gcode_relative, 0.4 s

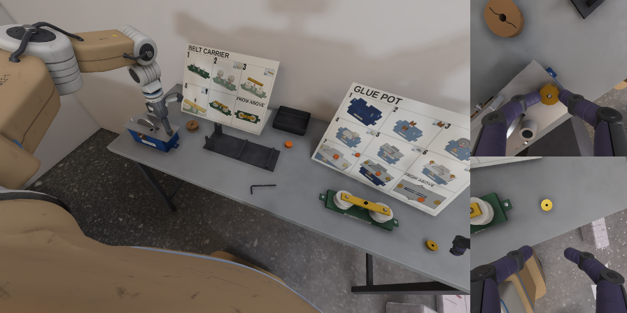R 338 -429 985, 20 -14 -97, -40 -91 5, 39, tips 0 -28 146, 0 28 146. L 454 466 938, 0 0 -100, -64 -77 0, 21, tips 0 20 145, 0 -17 145. Base. Head 23 53. Camera 86 29 1438, 56 24 -80, 39 -92 0

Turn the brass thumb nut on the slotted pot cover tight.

T1 G91 G1 X0.0 Y0.0 Z0.0 A0.0 B0.0 C0.0 S39.6
T2 G91 G1 X0.1 Y0.1 Z-0.2 A-0.1 B0.1 C-50.6 S5.7
T2 M100 (thumb) 0.0 1.0 0.8
T2 M100 (index) 0.0 -2.7 2.4
